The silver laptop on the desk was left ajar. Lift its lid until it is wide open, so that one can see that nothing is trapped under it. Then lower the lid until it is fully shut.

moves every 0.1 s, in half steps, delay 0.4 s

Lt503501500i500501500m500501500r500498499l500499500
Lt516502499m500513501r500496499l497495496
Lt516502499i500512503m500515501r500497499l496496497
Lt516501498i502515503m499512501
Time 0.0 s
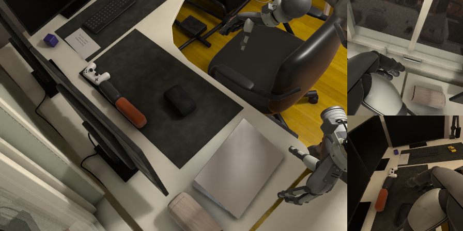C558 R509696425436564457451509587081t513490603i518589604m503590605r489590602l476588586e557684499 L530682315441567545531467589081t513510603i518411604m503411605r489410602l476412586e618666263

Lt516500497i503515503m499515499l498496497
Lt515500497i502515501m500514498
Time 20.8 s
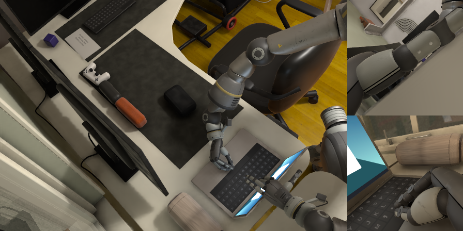C558 R499806370561555443439486422000t512535604i518542606m503541605r491536598l484539589e533734442 L523767338455577546553564445001t604484534i517471582m505469582r489407601l470399575e625756277

hold
Li497506490m498506492
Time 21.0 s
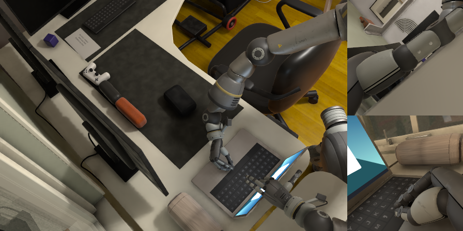C558 R499806370561555443439486422000t512535604i518542606m503541605r491536598l484539589e533734442 L523767338455577546553564444001t604484534i518471582m506470582r489407601l470399575e625756277

Li497506490m498506492
Lm499506492
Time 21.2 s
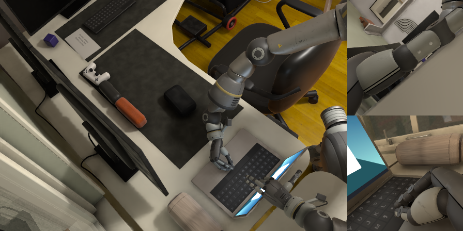C558 R499806370561555443439486422000t512535604i518542606m503541605r491536598l484539589e533734442 L523767338455577546553564444001t604484534i517471582m505470582r489407601l470399575e625756277

Li499506490m501506491
Li501507490m502506491
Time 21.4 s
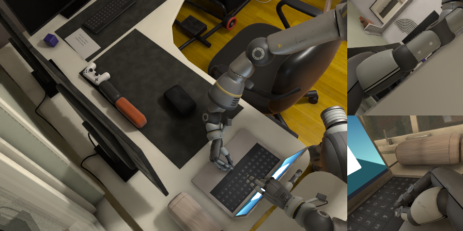C558 R499806370561555443439486422000t512535604i518542606m503541605r491536598l484539589e533734442 L523767339455577546553564445001t604484534i516471582m504470581r489407601l470399575e625756277

L497504492m503506491
R498540518 L493500497i502507491m503506491
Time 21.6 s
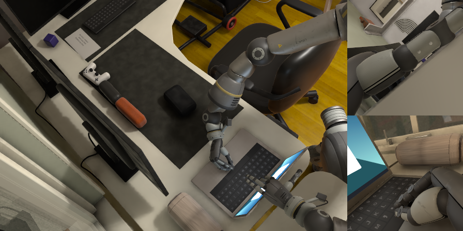C558 R499806370561555443439486422000t512535604i518542606m503541605r491536598l484540589e533735442 L523767339455577546553564445001t604484534i516471582m504470582r489407601l470399575e625756277

R498538518 L491490501i502506491m503506491
L494470502i501506491m502505492
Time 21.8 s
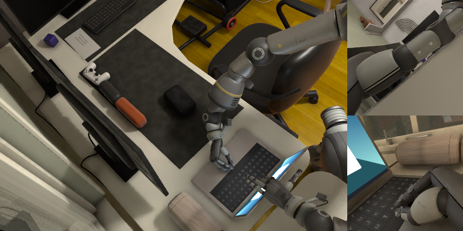C558 R499806370561555443439486422000t512535604i518542606m503541605r491536598l484540589e533735442 L523767339455577546553564445001t604484534i516471582m504470581r489407601l470399575e625756277

R499536517 L503462493i499505493m499502495
L515470478i497502498m497498501
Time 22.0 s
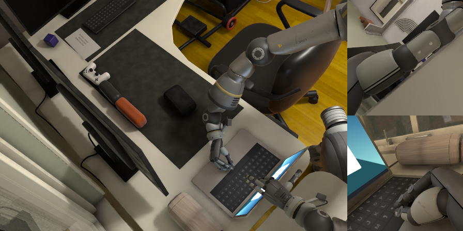C558 R499806370561555443439486422000t512535604i518542606m503541605r491536598l484540589e533734442 L523767339455577546553564445000t604484534i517472581m505471581r489407601l470399575e625756277

L525488469i497498504m497496506
L530510466i499496506m499496506
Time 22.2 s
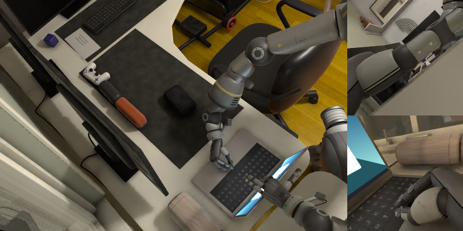C558 R499806370561555443439487422000t512535604i518542606m503541605r491537598l484540589e533734442 L522765339455577546553564445000t604484534i518475577m507474577r489407601l470399575e624756276

L527528468i501496505m500498504
L518544476i501498503
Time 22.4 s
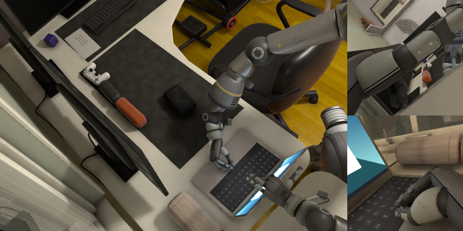C558 R499806370561555443439487422000t512535604i518542606m503541605r491537598l484540590e532734442 L523760338455577546553564445000t604484534i517478573m506476573r489407601l470399575e623754274

L505550489i501499502
R506536508 L487544506
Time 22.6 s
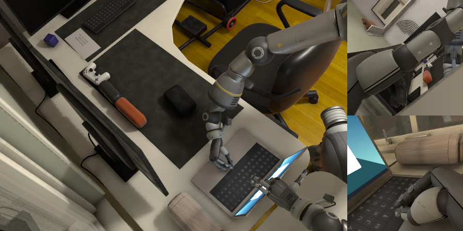C558 R499806370561555443439487422000t512535604i518542606m503541605r491537598l484540590e532734443 L527759334455577546553564445000t604484534i515477576m504473578r489407601l470399575e627751273

R511536502 L469528525
R514536500 L452508544
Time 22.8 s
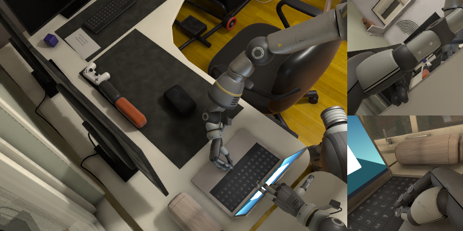C558 R499806370561555443439486422000t512535604i518542606m503541605r491537599l484540590e533734443 L530762331455577546553564445000t604484534i516475579m504471580r489407601l470399575e633751274

R523536495 L440502561498500497500m501496504
R522536493 L430502572496502493500m501493509
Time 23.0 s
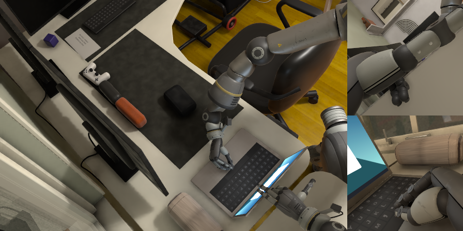C558 R499806370561555443439486422000t512535604i518542606m503541605r491537598l484540590e533734443 L531767330455576546553564445000t604484534i516474580m504471580r489407601l470399575e635754277

L430508575494502492500m500493510
R518534495 L429518573493500490500i500499500m499493510
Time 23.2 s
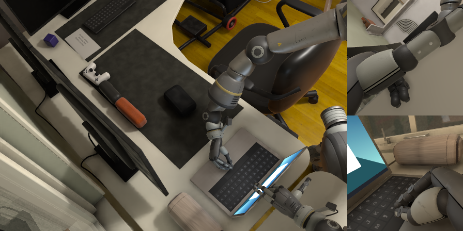C558 R499806371559557443438487423000t512535604i518542606m503541605r491536597l484539589e532733443 L527768333454576546552565445000t604484534i516474580m504475576r489407601l470399575e633756277

L431532574492502488500i499498500m498493510
L431550574491502489500i499499500m498493510
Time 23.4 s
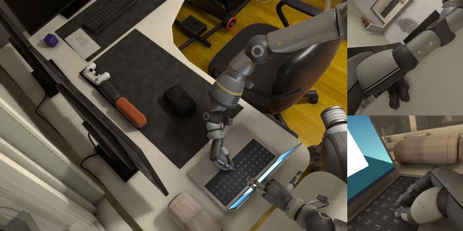C558 R499806370559558443438487422000t512535604i518542606m503541605r491533596l484537588e532733444 L522767339455576546553564445000t604484534i517474580m506477573r489407601l470399575e626757277

L431566570492502488500m498493509
R513534501 L436562566493500490500i500501500m499493505
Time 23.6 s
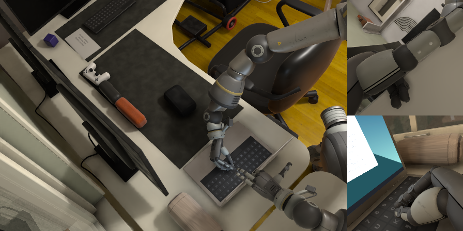C558 R499806370559558444438487422000t512535604i518542606m503541605r491533596l484537588e532733444 L515766345456578545554563444000t604484534i517474580m506477575r489407601l470399575e616759278

R509524503 L445564558492500491500m500493502
R501498502 L454576547491502489500m501493501r499504502
